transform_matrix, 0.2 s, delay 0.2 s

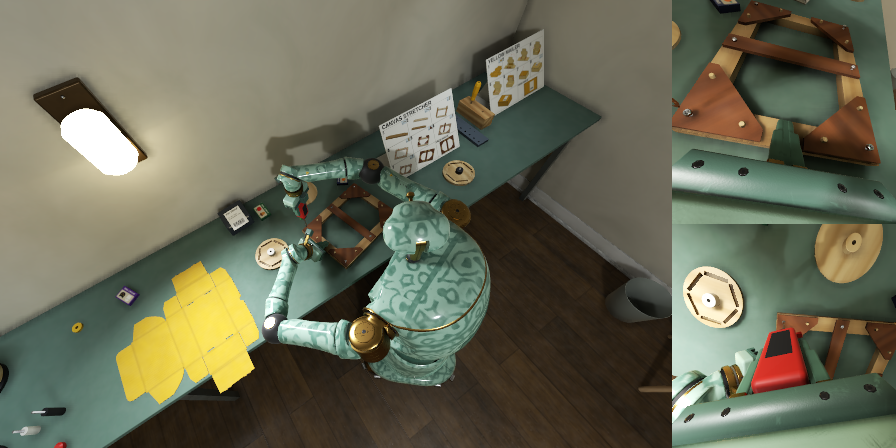R 627 -29 978, 1 0 -100, 20 -98 0, 42. L 509 -13 813, -8 -75 -65, -99 11 -1, 0. Base. Camera 20 371 1999, 37 -36 -86, -79 -61 -9
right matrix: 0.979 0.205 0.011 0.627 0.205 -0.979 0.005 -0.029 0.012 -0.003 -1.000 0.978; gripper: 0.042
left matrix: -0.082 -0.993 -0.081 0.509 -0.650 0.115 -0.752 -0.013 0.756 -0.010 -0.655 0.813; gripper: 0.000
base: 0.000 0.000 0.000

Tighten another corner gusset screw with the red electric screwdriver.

right matrix: 0.979 0.204 0.010 0.627 0.204 -0.979 0.004 -0.029 0.011 -0.002 -1.000 0.972; gripper: 0.032
left matrix: -0.082 -0.993 -0.082 0.509 -0.655 0.115 -0.747 -0.013 0.752 -0.008 -0.660 0.810
